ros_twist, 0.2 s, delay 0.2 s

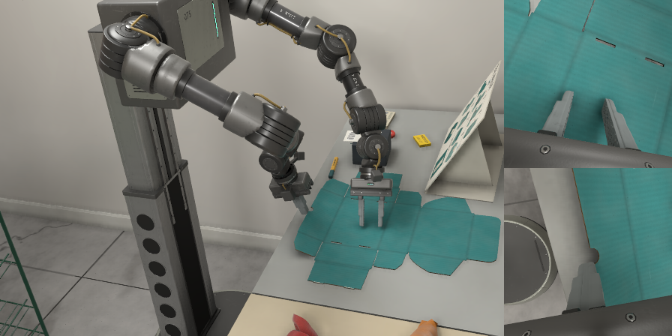R 355 13 34, 24 21 -95, 97 1 25, 0. L 549 15 18, 7 -47 -88, -99 -14 0, 39. Base. Camera 890 -1364 1031, -39 78 -49, 92 38 -12

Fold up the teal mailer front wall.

right_twist: {linear: {x: 0.107, y: -0.002, z: 0.066}, angular: {x: 0.02, y: 0.09, z: 0.01}}
right_gripper: {position: 0.000}
left_twist: {linear: {x: 0.000, y: 0.000, z: 0.000}, angular: {x: 0.00, y: 0.00, z: 0.00}}
left_gripper: {position: 0.040}
cmd_vel: {linear: {x: 0.000, y: 0.000}, angular: {z: 0.00}}
